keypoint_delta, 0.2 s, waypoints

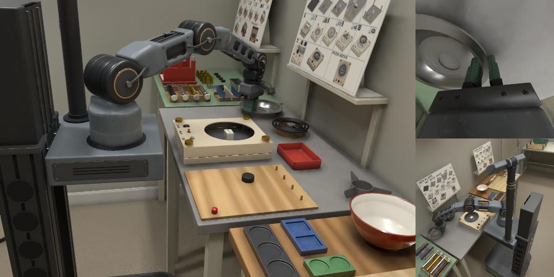R 189 465 1402, 0 100 0, -67 0 -74, 17. Base. Camera 501, 2 40 92, 100 -5 0

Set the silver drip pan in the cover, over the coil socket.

R500487501489500486511499511 B500500500
